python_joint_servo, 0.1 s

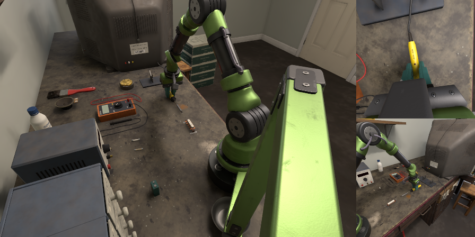R joints 34 37 -6 102 -4 31 -5, 375 -307 18, 17 -17 -97, -71 -71 0, 20. Camera 14 423 555, 30 -70 -65, -92 -40 0
arm.servo_j([0.600, 0.651, -0.097, 1.782, -0.067, 0.545, -0.085])
arm.gripper.move(0.020)

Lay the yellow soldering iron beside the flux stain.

arm.gripper.move(0.044)
